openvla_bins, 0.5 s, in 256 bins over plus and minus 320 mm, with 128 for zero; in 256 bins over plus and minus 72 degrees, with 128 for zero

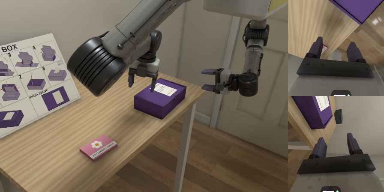R 263 -71 1107, -83 -15 53, -10 -90 -42, 60. L -7 -41 943, -11 83 54, 97 22 -14, 70. Base. Camera 1408, 5 -86 -51

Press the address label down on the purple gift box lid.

done
